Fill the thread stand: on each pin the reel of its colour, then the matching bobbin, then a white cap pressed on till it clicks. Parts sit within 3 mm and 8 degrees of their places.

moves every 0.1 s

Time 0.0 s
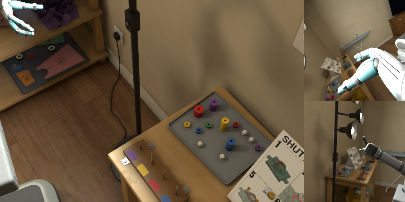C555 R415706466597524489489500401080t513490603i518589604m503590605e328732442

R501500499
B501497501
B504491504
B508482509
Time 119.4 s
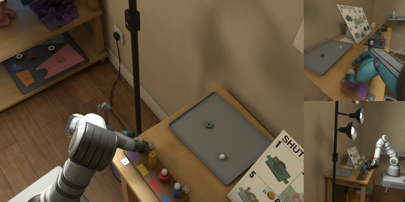C555 R491778407551569551571500429017t513518604i513560605m506536562e469690354

R538483493500503500500e494490477
R551491491501504499500e502496481
R560501489501505499500e512504487
R564507488501506499500e520510491
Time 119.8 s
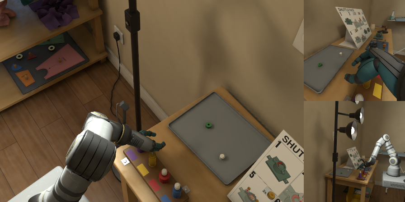C555 R507776405553569549568500426017t513518604i513560605m506536562e469688347

R564512487501507499500e525515494
R564515487501507499500e528518495
R564517487501507499500e529521496
R563518486501506499500
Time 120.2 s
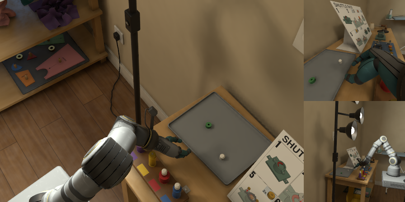C555 R527780401557568546562501422017t513518604i513560605m506536562e477693346

R561519486500505499500
R557520486500505499500
R549519488
R540517491
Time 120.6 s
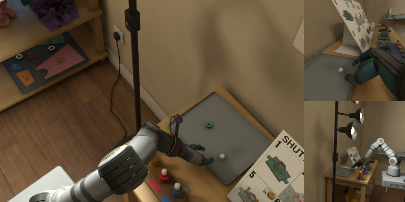C555 R544786398560568543558500419017t513518604i513560605m506536562e484700345

R528514495501501499500
R519510498
R510506500
hold
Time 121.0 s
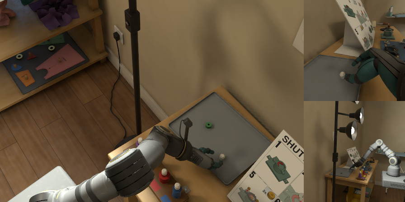C555 R550789397561567543558500418017t513518604i513560605m506536562e488704345

hold
hold
hold
R505505504
R510511507
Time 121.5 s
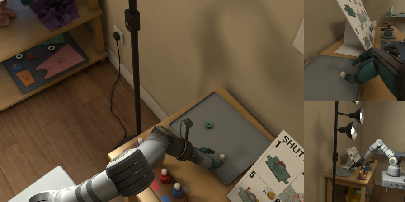C555 R551790398561567543557500418017t513518604i513560605m506536562e488705345

R515517510499500500500
R517519511
R514517510
R510514507t500502500i500499500
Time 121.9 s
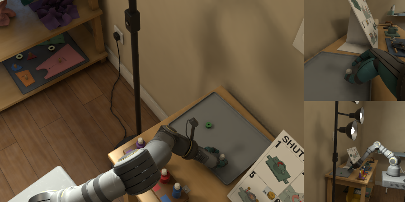C555 R556796401561567542557500418017t513518604i513560605m506536562e492711349

R506509504t500504500i500497500
Ri500497500
R501502501i500496500
Rt500503500i500497500
